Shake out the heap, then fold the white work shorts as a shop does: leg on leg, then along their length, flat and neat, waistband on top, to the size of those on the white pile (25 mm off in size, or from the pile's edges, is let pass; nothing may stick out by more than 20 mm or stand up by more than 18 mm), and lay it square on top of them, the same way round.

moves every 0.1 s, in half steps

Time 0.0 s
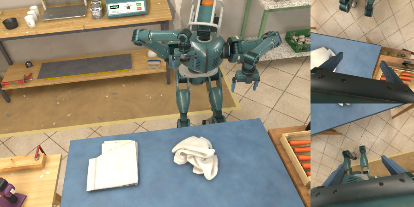C546 R530749555500600501400500496110e466713590 L609761514500600500600500505110e656719571

hold
B502498500
B508494500
B516489500
B523483500
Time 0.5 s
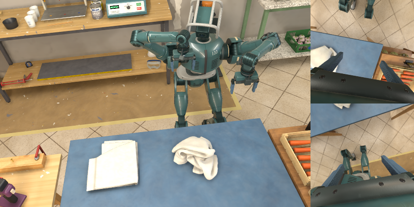C546 R527749550500600501400500496110e464713587 L606761510500600500600500505110e654719568

B530478500
B536473500
B541470500
B545467500
B547466500
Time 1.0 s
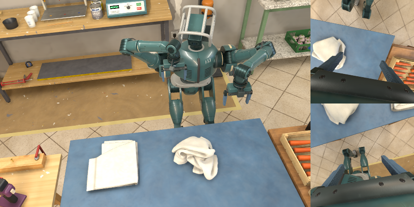C546 R512749528500600501400500496110e450713566 L591761487500600500600500505110e640719547

B548465500
B548465500
B546466500
B544467500
B540470500
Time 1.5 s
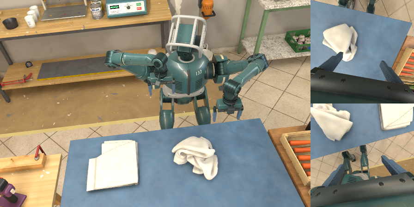C546 R494749501500600501400500496110e432713539 L573761461500600500600500505110e622719520

B535474500
B529479500
B523483500
B516489500
B508494500
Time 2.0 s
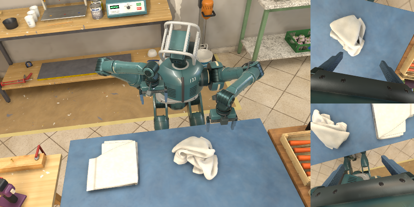C546 R485749488500600501400500496110e421713524 L564761447500600500600500505110e612719505

hold
hold
hold
hold
hold
hold
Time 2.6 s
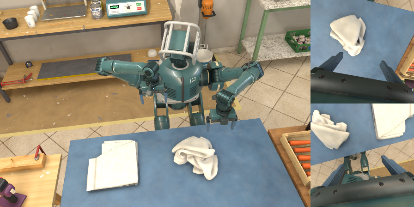C546 R485749488500600501400500496110e421713523 L564761448500600500600500505110e611719505

L490510495500500500496
L477520491500500500486
L461532484
L451542479500500500477
L445548478
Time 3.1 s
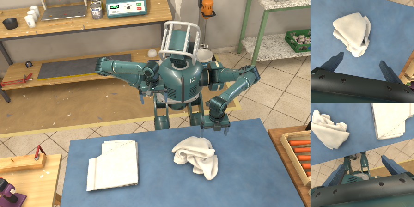C546 R485749488500600501400500496110e421713523 L555769444500600500600500505102e606721500

L445548478500500500471
L447546480
L445548478498500501479e453518475
L447548477e453520475
L447546477500500500488e451524475
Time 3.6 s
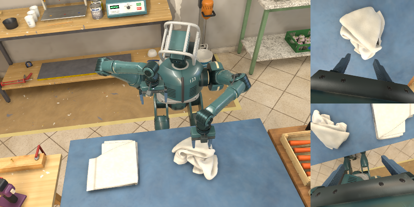C546 R485749488500600501400500496110e421713523 L540782438500600500600500505063e594727492

L445546478e449528476
L447546480500500500495e449530480
L459536484
L474524488
L487512494
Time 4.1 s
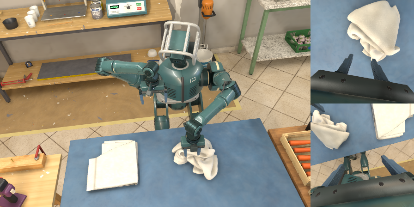C546 R485749488500600501400500496110e421713523 L530791433500600500600500505054e581734487

L496504498
hold
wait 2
L502508496500506500500
L505518492500510500494
L504530488498516501500
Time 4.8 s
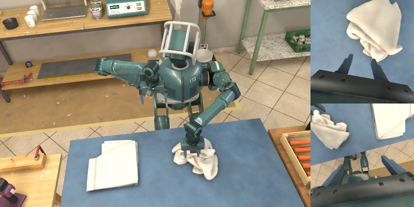C546 R485749488500600501400500496110e421713523 L530794432500600500600500501050e581735486

L506536484498522501494
L507542486500524500500
L507542488500522500497
L505544492500522500500
L504544495500520500500
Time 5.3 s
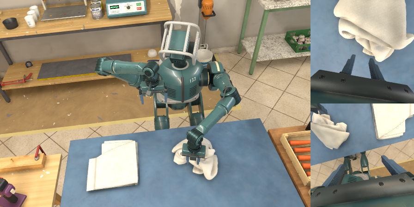C546 R485749488500600501400500496110e421713523 L531805429500600500598500480041e582742484

L503544498500514500500
L504544500500508500500
L504544500
L503542501500502500500e502516496
L500534500500504500500e500510500
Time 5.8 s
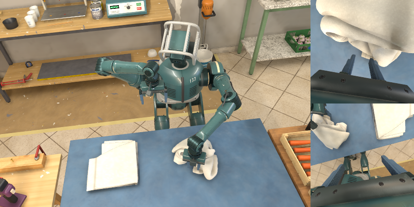C546 R485749488500600501400500496110e421713523 L533817429500600500596500472041e583748482

L498524501
L498512501
hold
hold
L502500499
L504502500
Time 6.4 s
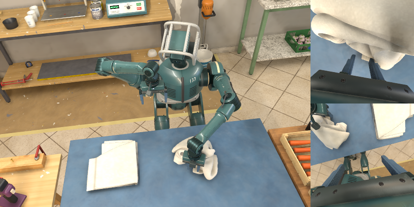C546 R485749488500600501400500496110e421713523 L532820429500600500596500471041e583749482

L506506498
L507508500498498501500
L507506500
L507502500
L509502499
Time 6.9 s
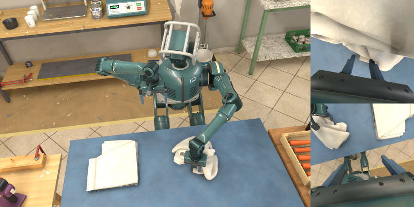C546 R485749488500600501400500496110e421713523 L534822429500600499596500472041e585749482

L512502500
L512502500
L512500500
L512500500
L510502501
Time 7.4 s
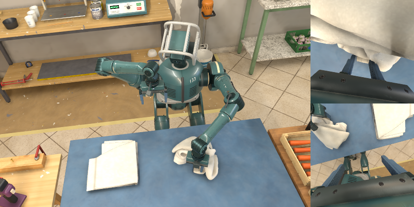C546 R485749488500600501400500496110e421713523 L537822429500600499596500472041e587749482

L509502499
L507502500
hold
L500504500
L500506500
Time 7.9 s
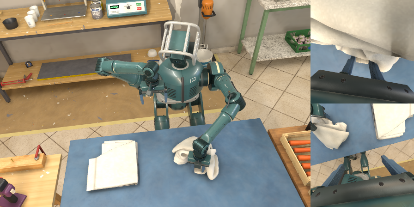C546 R485749488500600501400500496110e421713523 L539822428500600499596500472041e589749482

L500506500
L500506500
L500508500
L498510501
L498512501
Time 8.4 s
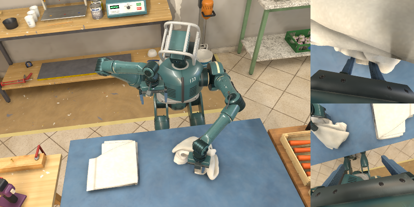C546 R485749488500600501400500496110e421713523 L539824428500600499596500472041e588750482

L500512500
L501514502
L500500500
hold
L500502500
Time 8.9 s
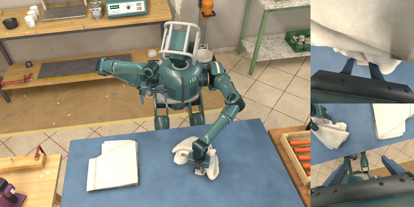C546 R485749488500600501400500496110e421713523 L538825429500600499596500472041e588751482

hold
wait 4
L503504501
hold
L500506500
L500506500502500499495
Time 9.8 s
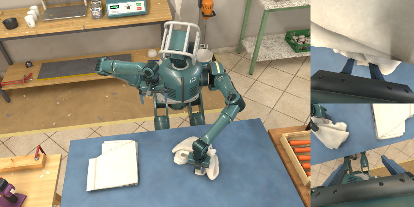C546 R485749488500600501400500496110e421713523 L539825429500600499596500472040e589751482

hold
L500506500501500502500
L498506501501500502497
hold
hold
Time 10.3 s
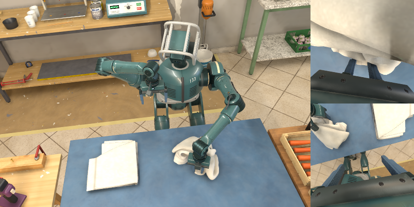C546 R485749488500600501400500496110e421713523 L539825429500600500596500472033e588751481

L498506501501500502497
hold
L498508501501500502493
hold
L498506501501500502495
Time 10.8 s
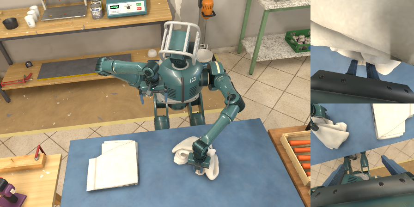C546 R485749488500600501400500496110e421713523 L539825429500600500596500472024e588751481

hold
L498506501500500500494
hold
L498506501501500502495
hold
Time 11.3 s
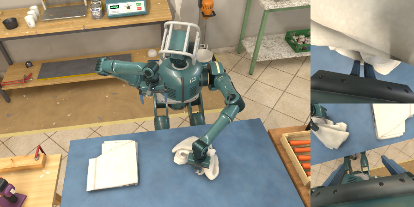C546 R485749488500600501400500496110e421713523 L539825429500600499596499472012e588751481

L498508501501500502495
hold
L498506501500500500495
L498506501500502500495
L498508501501502502495
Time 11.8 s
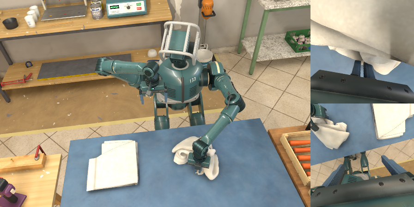C546 R485749488500600501400500496110e421713523 L539825429500600499596500472009e589751481

L498506501501500502500
hold
hold
R500498500 L498504501
R500490500e500490500 L498498501e499494498
R500480500e500478500 L498486501e499482498
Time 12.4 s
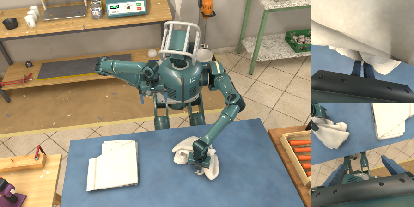C546 R485748488500600501400500496110e421712523 L539825429500600499596500472009e589751481

R500470500e500468500 L498472501e499470498
R500462500e500462500 L500460500e500462500
R500454500e502458499 L500452500e500456500
R500448500e503456501 L500448500e501454502
R500454500e502458499 L500454500e500458500
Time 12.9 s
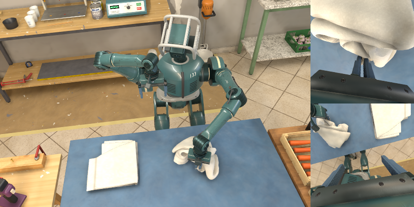C546 R485738488500600501400500496110e422702523 L539815429499600500596500472009e589740482

R500458500e500458500 L500456500e500458500
R499460498e500458500 L502456499e500458500
R500462500e500460500 L500460500e500460500
R500460500e500460500 L500460500e498460501
R500462500e500462500 L500462500e497460499
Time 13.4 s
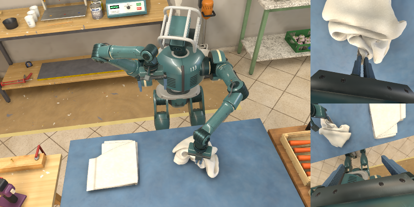C546 R485725488500600501400500496110e422690523 L539802429499600500596500472009e589729482

R500464500e500462500 L500462500e500462500
R500460500e500460500 L500460500e500462500
R500460500e500460500 L500462500e500462500
R500460500e500460500 L500460500e500462500
R500462500e499460498 L500462500e500462500
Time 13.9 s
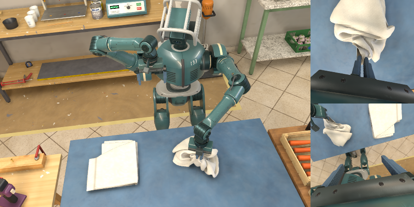C546 R485714488500600501400500496110e422680524 L539792429499600500596500472009e589718482

R500460500e499458498 L500458500e500458500
R500458500e500458500 L500456500e498456501
R500460500e500460500 L500460500e498458501
R500462500e500460500 L500462500e500462500
R500462500e500460500 L500460500e500462500
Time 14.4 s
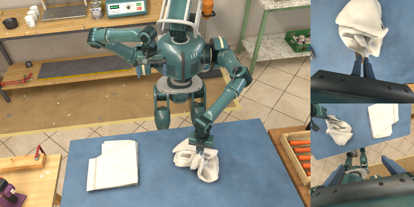C546 R485704488500600501400500496110e422668523 L539782429500600500596500472009e589706482

R500460500e500460500 L500460500e500460500
R500462500e500460500 L500464500e500462500
R500470500e497462499 L500470500e499464498
R500480500e497472499 L500478500e499474498
R500490500e497486499 Le499488498
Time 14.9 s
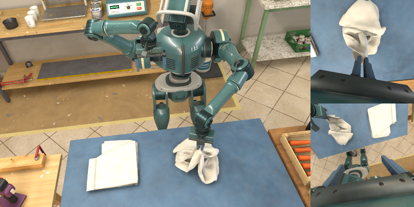C546 R485695488500600501400500496110e421658523 L539772429499600500596500472009e589697481

hold
hold
hold
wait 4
L500498500
L501494502500498500500
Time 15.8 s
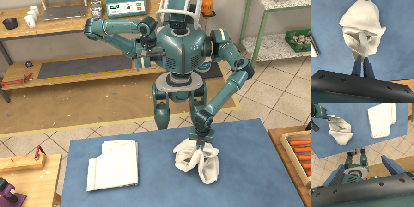C546 R485694488500600501400500496110e421658523 L539771429499600500596500472009e589697481

L501490502498496501500
L502482503497492502500
L505472504495488503500
L507462507493484504500
L505454508492480505500
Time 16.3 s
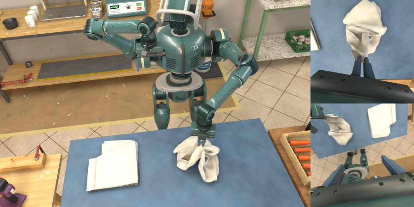C546 R485694488500600501400500496110e421658523 L540765430497600495598502481009e593692483

L506446510490476506500
L509442511490474506500
L509440511490474506500
L509438511487474506500e521448529
L509438511487474506500
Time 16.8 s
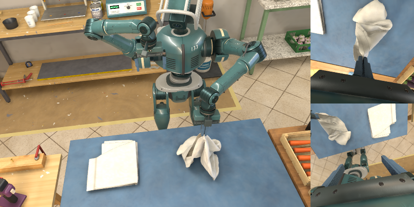C546 R485694488500600501400500496110e421658523 L542748433494598482599507507003e600679489

L509436511490474506500
L509436511490474506500
L509436511488474508500
L511436510488474508500
L511434510489474505500
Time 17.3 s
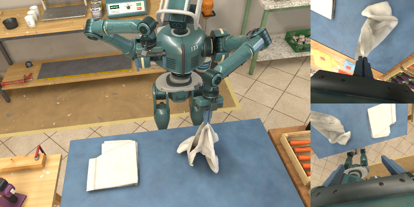C546 R485694488500600501400500496110e421658523 L545731436493595470594516530003e606669498

L511434510489474505500e504460536
L509434511488474508500e505460537
L509434511489476512500
L508432509486480516500
L508432509485482517500
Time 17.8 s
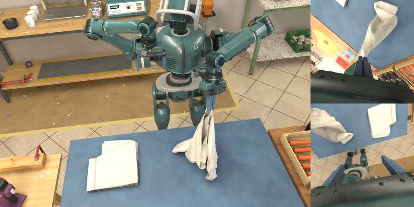C546 R485694488500600501400500496110e421658523 L547715438492591459584528546003e610660508

L508430509485480517500
L508430512485480517500
L509428511485482517500e515478542
L508428509485482517500
L508428509485480517500
